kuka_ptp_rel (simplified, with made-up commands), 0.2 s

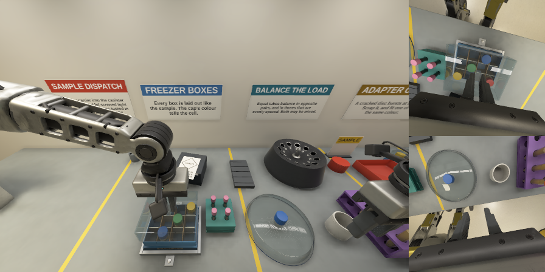R joints 129 81 -119 137 -79 92 45, 290 -290 182, 0 0 -100, 17 -98 0, 34. L joints 111 40 -113 130 97 -73 93, 316 128 129, -1 0 -100, -13 99 0, 11. Torso joints 408. Base. Camera 128 11 481, 83 10 -55, 12 -99 0

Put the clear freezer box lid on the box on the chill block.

L: PTP_REL {A1 -0.60, A2 -0.15, A3 -0.42, A4 -0.05, A5 -0.86, A6 0.41, A7 0.23}
L: GRIP(6.6)
